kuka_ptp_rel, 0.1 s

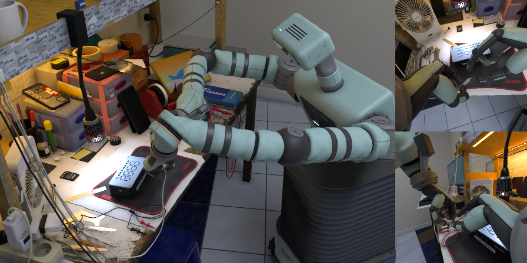R joints 122 55 -84 95 35 -35 142, 736 45 132, 27 81 -52, 94 -10 32, 5, tips 13 26 104, 13 52 105, 6 35 60. L joints 128 36 -70 30 141 -108 52, 740 81 103, -50 -24 -83, -85 30 43, 0, tips 14 -31 90, 16 -45 92, 5 -37 56. Torso joints 21. Camera 959 904 780, -30 -78 -55, -93 36 -2

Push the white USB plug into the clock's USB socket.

R: PTP_REL {A1 1.30, A2 1.35, A3 -1.10, A4 1.05, A5 3.86, A6 -2.51, A7 -0.01}
R: SET_index({index_x -0.1, index_y 1.0, index_z 0.1})
L: GRIP(0.5)
